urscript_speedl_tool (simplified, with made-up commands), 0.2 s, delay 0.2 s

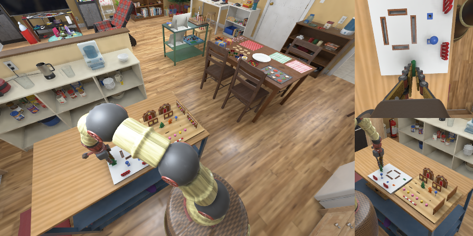R -443 898 349, 0 100 0, 53 0 -85, 7. Base. Camera 1846, 0 78 62, 100 -1 0

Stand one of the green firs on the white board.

speedl(in_tool([0.000, 0.001, 0.016, 0.00, 0.00, 0.00]), a=5)
rq_move(255)
set_base([0.000, 0.000, 0.00])
